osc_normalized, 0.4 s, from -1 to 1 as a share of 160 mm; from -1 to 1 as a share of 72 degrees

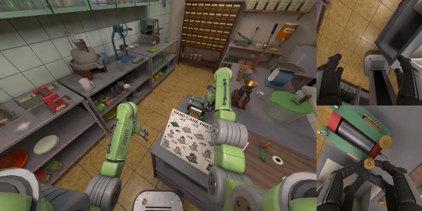R 605 -332 172, 0 0 -100, 8 -100 0, 18, tips 19 -17 145, 18 17 145, -18 5 146, -18 -4 146. L 435 148 88, 0 0 -100, 0 -100 0, 126, tips 18 74 147, 18 -74 147, -18 -74 147, -18 74 147. Base. Camera 114 0 713, 69 1 -72, 1 -100 0

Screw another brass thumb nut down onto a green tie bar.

[0.019, 0.062, 0.000, 0.000, -0.001, -0.488, 0.95, 0.000, 0.000, 0.000, 0.000, 0.000, 0.000, 0.000, 0.000, 0.000, 0.000, 0.000, 0.000, 0.000, 0.000, 0.000, 0.000, 0.000, 0.000, -1.00, 0.000, 0.000, 0.000, 0.000, 0.000, 0.000, 0.000, 0.000, 0.000, 0.000, 0.000, 0.000, 0.000, 0.000, 0.000]
